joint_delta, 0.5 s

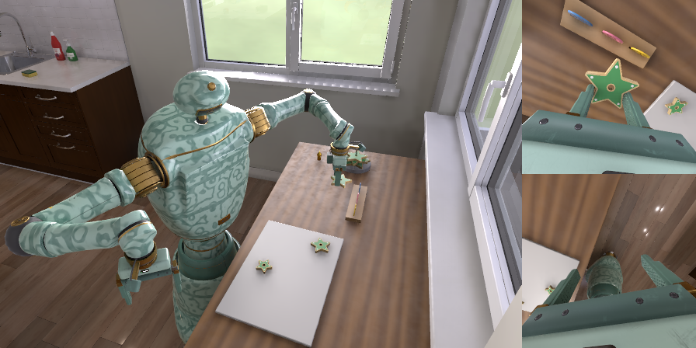R joints 144 89 -119 128 143 -125 114, 363 -396 222, 0 0 -100, -50 -86 1, 110. L joints 131 93 -123 126 120 -106 103, 367 420 135, 2 -1 -100, 59 -80 2, 51. Torso joints 246. Base. Camera 955 -594 943, -58 58 -56, 72 69 -4

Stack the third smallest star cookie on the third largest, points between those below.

R501500501500502498502500 L489638576351516397438497 B500500500
